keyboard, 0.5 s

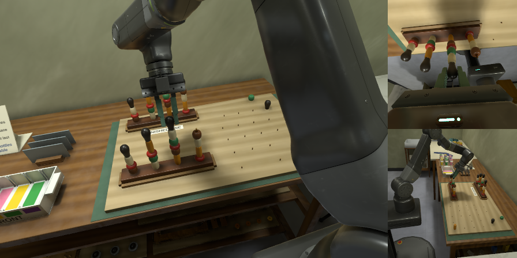R -95 327 461, 9 87 -49, 98 0 18, 24. Base. Camera 533, -6 61 79, 100 9 0

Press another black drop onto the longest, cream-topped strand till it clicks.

> a1 r7 w2 z13
